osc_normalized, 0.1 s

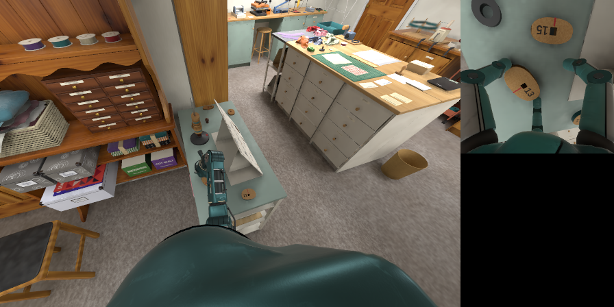R 521 -106 802, 9 -18 -98, -56 -82 10, 98, tips 0 -57 153, 49 28 153, -50 29 153. Base. Head -24 52. Camera 98 -31 1541, 56 -25 -79, -41 -91 0

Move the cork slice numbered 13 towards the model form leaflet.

[0.000, 0.000, 0.014, 0.000, 0.000, 0.000, -0.04, 0.000, 0.000, 0.000, 0.000, 0.000, 0.000, 0.000, 0.000, 0.000, 0.000, 0.000, 0.000, 0.000, 0.000]
